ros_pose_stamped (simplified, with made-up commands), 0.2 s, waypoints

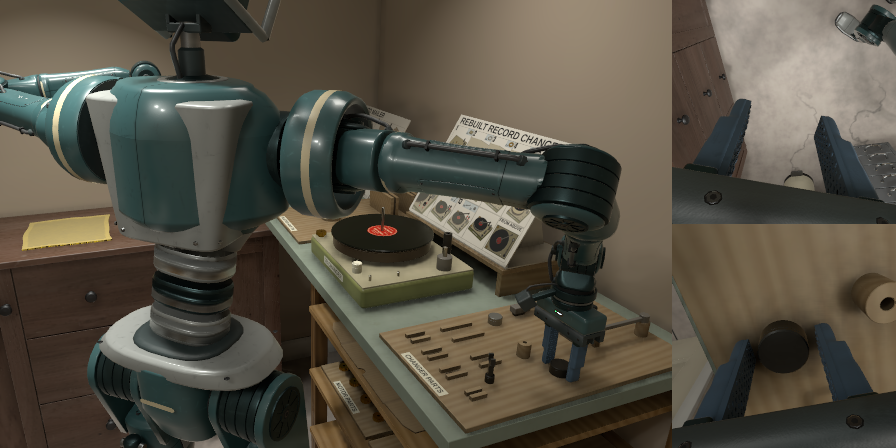R 241 -566 25, 0 0 -100, 70 71 0, 47. L 309 330 252, 0 0 -100, -92 -39 0, 50. Base. Camera -667 -520 583, 87 36 -35, 39 -92 1
right_pose: {position: {x: 0.2410, y: -0.5663, z: 0.0252}, orientation: {x: 0.381, y: 0.925, z: -0.001, w: 0.001}}
right_gripper: {position: 0.0473}
left_pose: {position: {x: 0.3092, y: 0.3298, z: 0.2517}, orientation: {x: -0.833, y: 0.553, z: -0.003, w: 0.000}}
left_gripper: {position: 0.0503}
base: {forward: 0.0000, left: 0.0000, turn_left: 0.000}

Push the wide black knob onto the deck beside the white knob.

right_pose: {position: {x: 0.2409, y: -0.5666, z: 0.0258}, orientation: {x: 0.381, y: 0.925, z: 0.003, w: 0.000}}
right_gripper: {position: 0.0073}
left_pose: {position: {x: 0.3094, y: 0.3299, z: 0.2515}, orientation: {x: -0.833, y: 0.553, z: -0.002, w: 0.000}}
base: {forward: -0.0001, left: 0.0000, turn_left: 0.000}
